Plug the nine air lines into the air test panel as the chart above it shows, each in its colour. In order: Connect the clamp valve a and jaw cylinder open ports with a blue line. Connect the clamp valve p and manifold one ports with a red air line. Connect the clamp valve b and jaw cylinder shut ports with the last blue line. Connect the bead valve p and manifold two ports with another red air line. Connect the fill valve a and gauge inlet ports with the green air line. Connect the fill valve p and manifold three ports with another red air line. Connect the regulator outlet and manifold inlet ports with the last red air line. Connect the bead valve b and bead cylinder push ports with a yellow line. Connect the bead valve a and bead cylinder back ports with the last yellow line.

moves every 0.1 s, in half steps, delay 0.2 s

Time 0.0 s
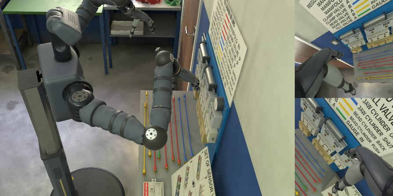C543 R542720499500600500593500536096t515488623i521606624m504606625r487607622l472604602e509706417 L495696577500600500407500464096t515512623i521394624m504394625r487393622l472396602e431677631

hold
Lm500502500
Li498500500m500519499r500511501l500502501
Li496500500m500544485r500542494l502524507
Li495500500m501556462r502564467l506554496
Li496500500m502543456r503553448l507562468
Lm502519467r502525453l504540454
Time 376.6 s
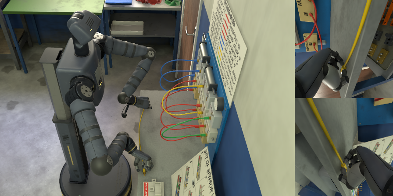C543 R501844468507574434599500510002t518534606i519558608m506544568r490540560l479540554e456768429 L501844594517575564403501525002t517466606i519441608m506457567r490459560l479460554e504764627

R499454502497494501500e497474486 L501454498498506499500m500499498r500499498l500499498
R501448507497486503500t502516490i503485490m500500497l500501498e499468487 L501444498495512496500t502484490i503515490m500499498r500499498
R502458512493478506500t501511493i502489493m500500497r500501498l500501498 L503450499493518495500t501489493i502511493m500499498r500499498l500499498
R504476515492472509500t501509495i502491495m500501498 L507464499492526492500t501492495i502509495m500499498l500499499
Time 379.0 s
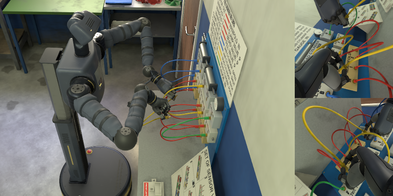C543 R532778511559564450523546586002t519534606i518558608m506545562r490544556l478542551e481730438 L545792559569570481479544587001t518465606i518442608m506455563r490457556l478458551e494733660

R588450527492478508500 L559492490492520494500
R590464534494482504500 L552492490492518494500
R582478533494484504500 L543498490493514495500
R567484527497488503500 L537498490496510498500
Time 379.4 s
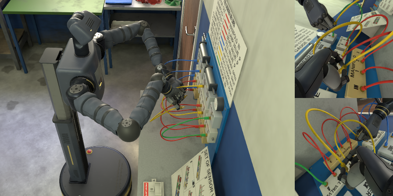C543 R550765515564564457506551586002t519534606i518558608m506545562r490544556l478542551e489725446 L558790556567566466495550586001t518465606i518442608m506455563r490457556l478458551e493744661

R555484519499492502500 L531496489496506498500
R546486509500496500500 L527494488t502484491i504516489
R540488504e514492523 L523496488t502483490i504517488
R523494501t501517490i504483489e506492511 L514496493t502484491
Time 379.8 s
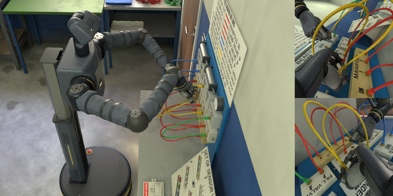C543 R564762521565565461498553585002t519534606i518558608m506545562r490544556l478542551e495724455 L566789554566564460501552585001t518465606i518442608m506455563r490457556l478458551e493754658

R508498501t500513493i503487492r500500499l500500499 Lt501488494i503513492m500500499r500499499
Rt499508496i502491495m500501499 Lt500493497i502509495l500499499
Li502508495
Rl501500500 L500500500
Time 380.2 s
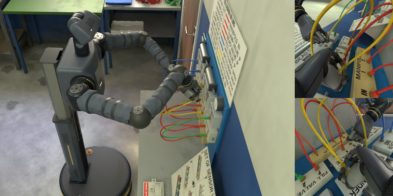C543 R569761521565565461498553585002t519534606i518558608m506545562r490543556l477542551e496723457 L569789553566563460501553585001t518465606i518442608m506455563r490457555l478458551e494754657

Rm500500501 Ll500500501
hold
hold
hold
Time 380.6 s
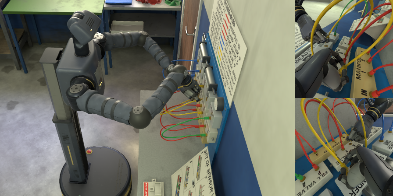C543 R569761521566565461498553585003t518534606i519558608m506546562r490543555l478542550e495723457 L569789553566563460501553585002t517465606i519442608m506455562r490457555l478457550e494754657

hold
hold
hold
hold
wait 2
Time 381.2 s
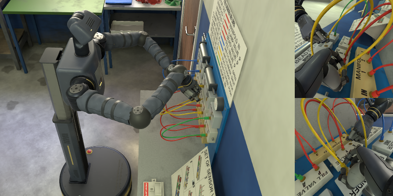C543 R569761521566565461498553585002t518534606i519558608m506546563r490543555l478542550e495723457 L568789553566563460501553585002t517465606i519442608m506455562r490457555l477457551e494754657

hold
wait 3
R504498500500502504500 L505504498500504504500
R509498499500506511500 L508506497500508511500
R511498500499508513500 L508508497501510513500
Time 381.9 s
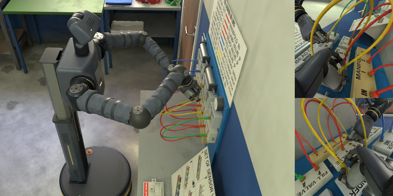C543 R569760521565565461498553585002t518534606i519558608m506546563r490543555l478542550e496723457 L569789552565564459501553585002t517465606i519442608m506455562r490457555l477457551e494755656

R508500501500506511500 L508506497500508511500
R504500502499504506500 L505502498499504506500
R500500500
hold
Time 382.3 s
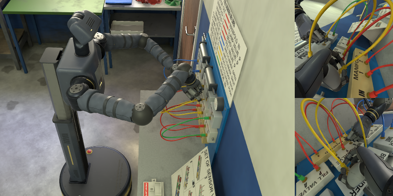C543 R570761521558570458498553585002t518534606i519558608m506546563r490543555l478542550e498722461 L570791552558569456502553585002t517465606i519442608m506455562r490457555l477457551e495757654

hold
hold
R503502497 L504504500
R506502496 L507504499
R510502498 L507502499
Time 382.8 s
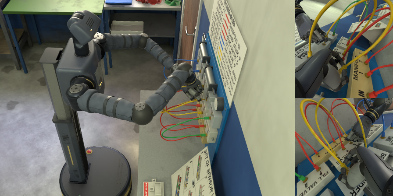C543 R570761521558570457498553585002t518534606i519558608m506546563r490543555l478542550e498722461 L570790552558569456502553585002t517465606i519442608m506455562r490457555l477457551e495757654

R510500502 L509498499
R508498501 L509498499
R508498501 L506498501
R508498501 L508496501t502492496i501510494m500500501r500500501l501501500
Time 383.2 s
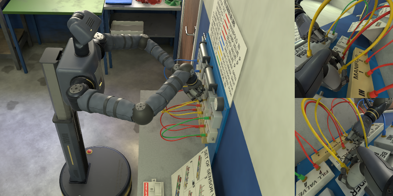C543 R572761521558570458498553585002t518534606i519558608m506546563r490543555l478542550e498723462 L572791552557569456502553585002t517465606i519442608m506455562r490457555l477457551e496758653

R508500501501498498500 L510496502500498500500t502490495i502511493
R506498501501496494500t501506497i501492495 L512496503501494494500t502489495i502512493
R504496500501492487500 L507496505499490487500t501488494i502512492
R502496501502488481500t500508497i501491494 L500494504499488482500t500490496i499510494
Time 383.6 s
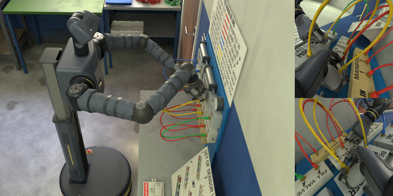C543 R573760521559569458498553585002t518534606i519558608m506546563r490543555l478542550e498723462 L573790552558568456502553585002t519465606i521442607m506455563r490457556l478458551e496757653

R502496501501488478500t500509496i502489493 L500492504500488480500t500489495i499511493
R502494501500490480500t500511495i502488492 L503492503499488482500t501487494i500513492
R504494502500492485500t501512494i503487492 L504494506498490484500t501486493i502514491
R504496502499492487500t501514493i503486491 L505494509500490485500i503513492
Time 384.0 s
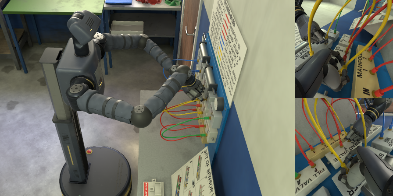C543 R574760522570561464498553585003t518534606i518558608m506546563r490543555l478542550e496725457 L573789552570560461502553585002t519466606i519442607m506455563r490457556l478458551e494758654

R504496502501492487500 L505496509499492487500t500487493
R504496500501494492500 L506498507499494491500
R504498500500498496500i503485490
hold
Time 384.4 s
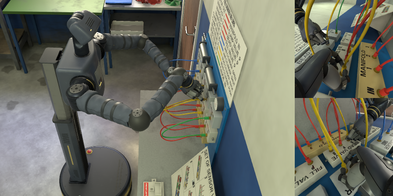C543 R574759522577555468498553585003t519534606i519558608m506546563r490543555l478542550e495726454 L573788553577553465502553585003t520466607i518442607m506455563r490457556l478458551e493760655

hold
hold
R504496500
hold
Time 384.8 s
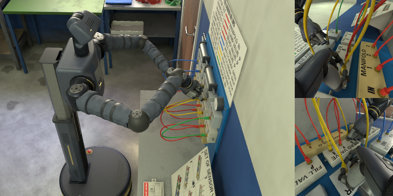C543 R574759522578554468498553585003t519534606i518558608m506546563r490543555l478542550e495726454 L573787553578552465502553585003t520466607i518442607m506455563r490457556l478458551e493760655

hold
R506496501 L507498503
R509496499 L509498504
R513498499 L514498504
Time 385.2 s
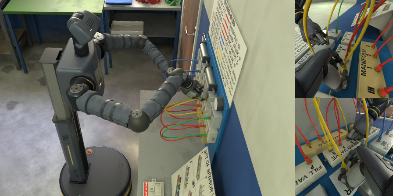C543 R574759522578554468498553585003t519534606i518558608m506546563r490543555l478542550e495726454 L574787553578552465502553585003t520466607i518442607m506455563r490457556l478458551e493760655

R516498498t500511494i503489493 L515500505t499490495i502510495
Rt500504498i501496498 L515500505t499496498i500504498
Rt500499500i499501500 Lt500501500i500499500
Rt500497500i497502500 Lt500502500i500498500
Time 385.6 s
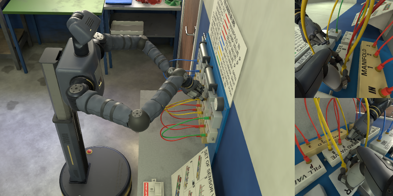C543 R575759522578554468498553585003t519534606i521558608m506546563r490543555l478542550e495726455 L575787553578552465502553585003t520466606i519442607m506455563r490457556l478458551e494761654

Rt500496501i498503500 Lt500504501i500497500
Rt500496501i499504500 Lt500504501i499497500
Rt500498500i499504501 Lt500503500i499497501
R503500499r500500501 Lt499500499i500497500m500501505r500500503l500501501
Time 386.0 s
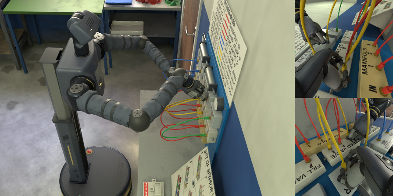C543 R576759522578554468498553585008t519530607i518561607m506546563r490543555l478542550e495726455 L576787553578552466502553585008t520470607i518439607m506455563r490457556l478458551e494761654

R497500501t499501499i500501500m500499505r500499502l500500503 L496502498t498499499i500498500m500502507r500502506l501502505
R484502502500498496500t499501500m500498507r500499505l501497504 L486502498500498496500m500502508r500504505l500501504e499490506
R473502502501494492500m500499506r500498507l500498505 L474502500499494491500m500500506r500502505l501501503e501484509
R470502500501494494500m500500506r500499505l501498506 L472500499t499500500m500500504r500500503l501502503e497486512
